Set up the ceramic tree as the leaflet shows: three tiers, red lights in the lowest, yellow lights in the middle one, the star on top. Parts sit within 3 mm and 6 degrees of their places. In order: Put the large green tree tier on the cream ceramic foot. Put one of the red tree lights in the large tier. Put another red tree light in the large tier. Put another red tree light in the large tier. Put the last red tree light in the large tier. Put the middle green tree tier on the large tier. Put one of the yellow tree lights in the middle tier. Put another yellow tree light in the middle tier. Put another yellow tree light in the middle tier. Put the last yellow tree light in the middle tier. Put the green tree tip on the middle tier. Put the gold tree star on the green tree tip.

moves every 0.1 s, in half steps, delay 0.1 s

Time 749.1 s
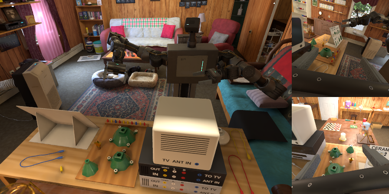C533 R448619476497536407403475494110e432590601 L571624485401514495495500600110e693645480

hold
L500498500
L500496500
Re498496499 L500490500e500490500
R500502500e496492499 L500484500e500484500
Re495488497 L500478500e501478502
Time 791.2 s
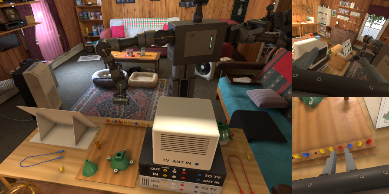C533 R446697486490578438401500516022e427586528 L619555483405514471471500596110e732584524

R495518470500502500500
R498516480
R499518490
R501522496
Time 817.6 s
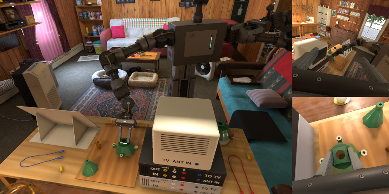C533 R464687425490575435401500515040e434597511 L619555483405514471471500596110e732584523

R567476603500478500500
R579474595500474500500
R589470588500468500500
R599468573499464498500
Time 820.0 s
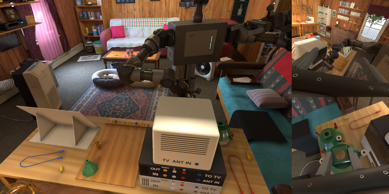C533 R577661444563576485477500403040e474605467 L619555483405514471470500596110e732584523

R537530506500476500500
R518522505500486500500
hold
R501502502
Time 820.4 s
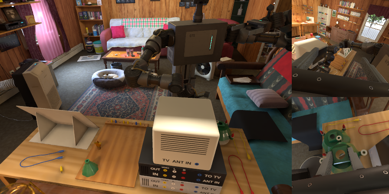C533 R584666445565576495492500400040e479607465 L619555483405514471470500596110e732584523

hold
hold
R518500505
R538500507
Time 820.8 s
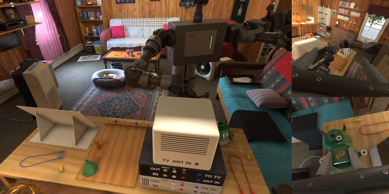C533 R584666445565576495492500400040e480608464 L619555483405514471471500596110e732584523

R553500511
R558500512499500498500
R558500514
R557502514
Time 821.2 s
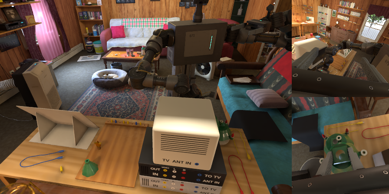C533 R594666447565576495492500400040e489610461 L619555483405514471470500596110e732584523

R554500513
R552502512
R547502511
R540502509
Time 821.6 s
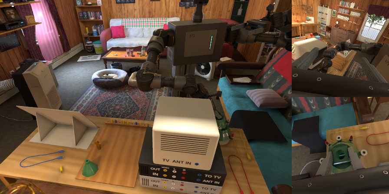C533 R604667449565575495492500400040e498612459 L619555483405514471470500596110e732584523

R527502506
R518504505
R507508502
R502510501
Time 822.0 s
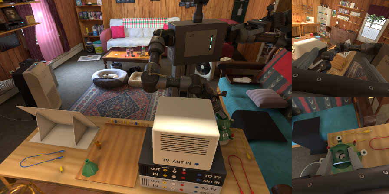C533 R609668450565575495492500400040e502613459 L619555483405514471471500596110e732584523

R500510500
R500510500
R501514502498498501500
R499518502
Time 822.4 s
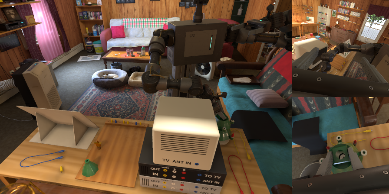C533 R610670450566575495492500400040e502614459 L619555483405514471471500596110e732584523

R498520501
R498520501
R500512500
hold
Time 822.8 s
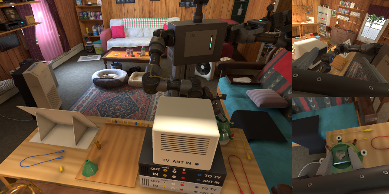C533 R610674450565576495493500400040e503616460 L619555483405514471471500596110e732584523

hold
R498500501500500500518
hold
hold
hold
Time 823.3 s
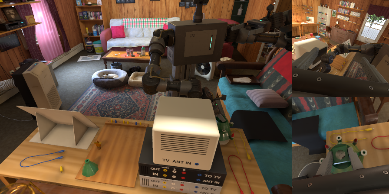C533 R610674450565576495493500400051e503616460 L619555483405514471471500596110e732584523

R500500500
hold
R500498500
R500484500
R492470500500502500500
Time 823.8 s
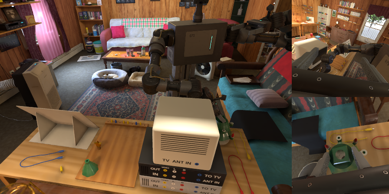C533 R609674450565576495493500400058e503616460 L619555483405514471471500596110e732584523

R458470500500508500500
R419486501501514502500
R390504502503518503500
R378516503503520503500
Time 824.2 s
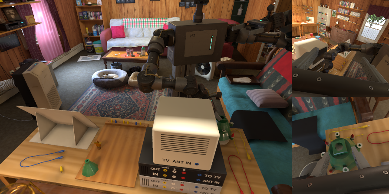C533 R597670450564576490485500401058e491614462 L620555483405513471471500596110e732584524

R376524504503522503500
R375528508501522504500
R378526510501522504500e394490559
R376526512501522504500
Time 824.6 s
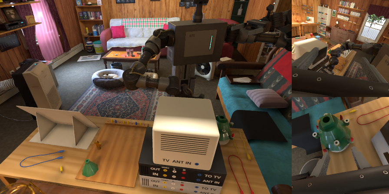C533 R574675452560578482471501404058e471614472 L619555483405514471471500596110e732584524

R377526514503522503500
R378526518503522503500
R379526520503522503500
R379526522501522504500
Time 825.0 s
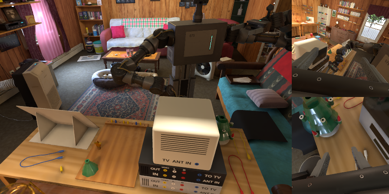C533 R551680455555580475458502409058e453610487 L619555483405514471471500596110e732584524

R378526524501522504500
R379526528501520504500
R380526530503520503500
R380526532503522503500
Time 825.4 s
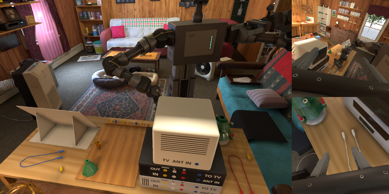C533 R528684461550581469445501416058e439604503 L619555483405514471471500596110e732584524

R380526532501522504500
R381526536501522504500
R382526538501522504500
R382526540501522504500
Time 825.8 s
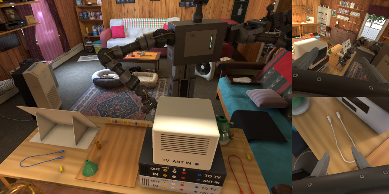C533 R506689467543583463434501425058e431594517 L619555483405514471471500596110e732584524

R386526538501520504500
R394524538501520504500
R417518531501516504500
R444512521501510502500
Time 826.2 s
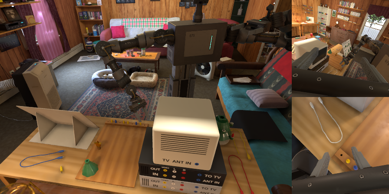C533 R486694475536584459425500434058e428586524 L619555483405514471471500596110e732584524

R471506509
R489504505500502500500
hold
hold
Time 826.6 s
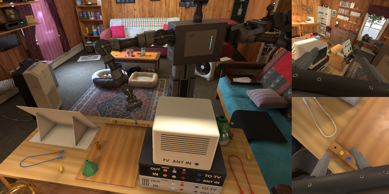C533 R482695476535584458423500436058e428584525 L619555483405514471471500596110e732584524

hold
R502498499500500500464
hold
hold
hold
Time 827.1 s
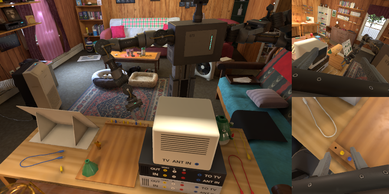C533 R482694476535584458423500436037e428584525 L619555483405514471471500596110e732584524

hold
hold
R501506498
R504518493
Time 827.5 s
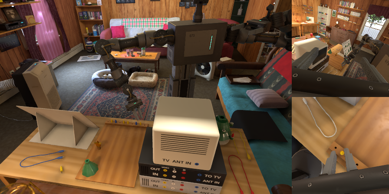C533 R482695476535584458423500436022e428585525 L619555483405514471471500596110e732584524

R508528491502500499500
R508534491
R505532494
R501530498
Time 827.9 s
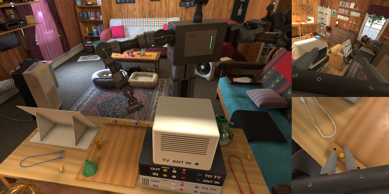C533 R484700474535584459423501436022e429590523 L619555483405514471470500596110e732584524

R500526500
R500520500
R500514500
hold
